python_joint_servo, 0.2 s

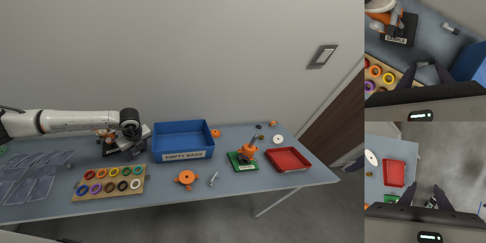R joints 128 75 -123 98 -80 92 90, 421 -450 177, 0 0 -100, -94 -34 0, 58. L joints 84 56 -102 110 -112 81 114, 454 314 17, 13 20 -97, 83 -55 0, 62. Torso joints 344. Base. Head 13 40. Camera 153 19 522, 75 17 -64, 23 -97 0
right.servo_j([2.235, 1.305, -2.152, 1.709, -1.401, 1.614, 1.579])
right.gripper.move(0.058)
left.servo_j([1.468, 0.980, -1.774, 1.915, -1.955, 1.417, 1.992])
left.gripper.move(0.062)
torso.move(0.344)
base.move(0.000, 0.000, 0.000)
head.move(0.230, 0.699)

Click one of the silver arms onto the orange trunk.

left.gripper.move(0.047)
